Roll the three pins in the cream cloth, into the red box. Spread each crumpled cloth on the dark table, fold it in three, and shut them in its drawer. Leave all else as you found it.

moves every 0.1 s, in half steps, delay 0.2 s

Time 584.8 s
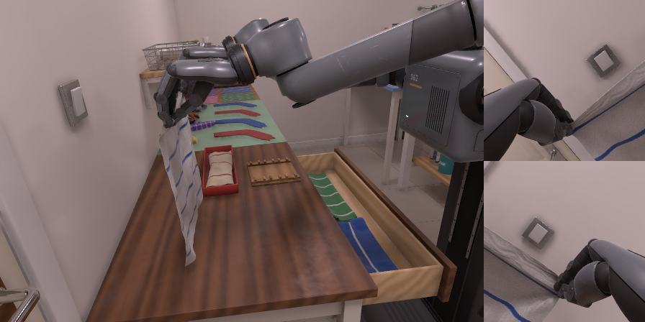C524 R462536452443582495418443494000t513542623i523545623m506552627r487547621e553553524 L467536387443582496582557506000t516457623i524449625m506451624r487452621e597500352

hold
R500500502 L500500498
R500506502502502502500 L500508500
R500514502 L502516500
R502520502 L502522500500498502500e495520488
R502522502 L502522500e495524486
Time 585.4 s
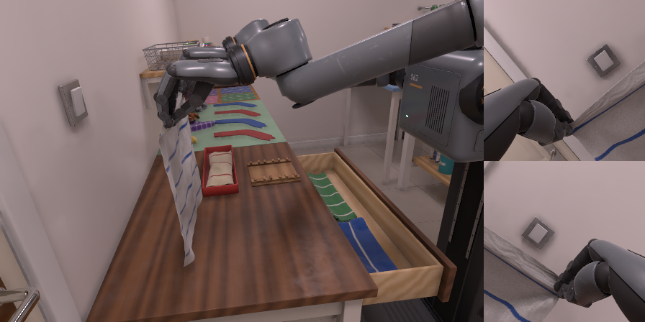C524 R462537452443582496418443494000t513542623i523545623m506552627r487547621e553554524 L467537387443582496582557506000t516457623i524449625m506451624r487452621e596500352

R504522502 L504524500e495522488
R504522500 L506524500e499520488
R508522502 L510522500e501518486
R514524503 L514522501e505516486
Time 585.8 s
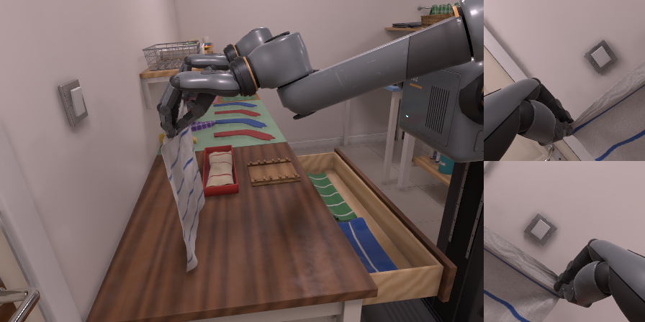C524 R462541452443582496418442494000t513542623i523545623m506552627r487547621e554556525 L467541387443582496581558506000t516457623i524449625m506451624r487452621e595504349

R520522503 L518522501e509514486
R522522503 L522522501e513514485
R524520503 L526522503e513518483
R526522503 L526522501e513522481
